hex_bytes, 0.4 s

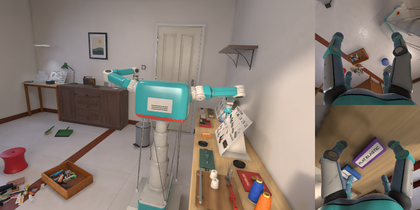R 721 526 1573, 0 100 0, -98 0 21, 115, tips 0 -65 123, 65 0 123, 0 64 123, -64 0 123. L -221 317 1767, 0 100 0, 97 0 -25, 126, tips 0 73 123, 73 0 123, 0 -73 123, -73 0 123. Base. Camera 1373, 1 25 97, 100 -5 0

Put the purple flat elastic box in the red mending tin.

7FA8098A380080080014E800800800800800800800800800800800800800800800800800800000800800800800800800800800800800800800800800800
